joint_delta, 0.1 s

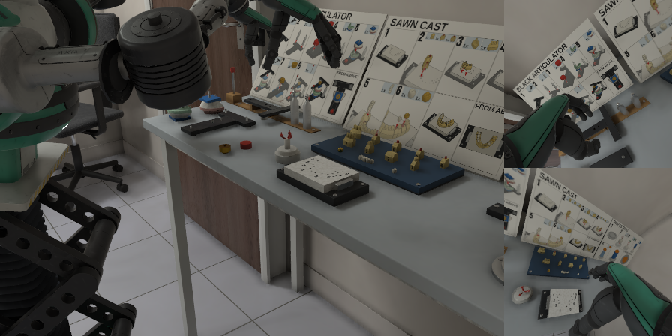R joints 100 20 -69 95 -124 99 -114, 550 7 241, 0 0 -100, 100 0 0, 96, tips 15 -12 123, 21 106 124, 4 106 125, -13 107 122, -28 104 102. L joints -26 103 41 113 69 -75 67, 515 400 172, -2 0 -100, -85 -52 2, 43, tips 15 -17 124, 24 -75 125, 6 -76 125, -10 -40 66, -22 -39 60. Torso joints 210. Base. Camera 400 -904 428, 5 92 -39, 100 -8 -5

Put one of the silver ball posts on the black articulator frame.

Rt500500500 L385662508403514539691496t500498500i500503500m500504500r500500500l501500501 B500500500
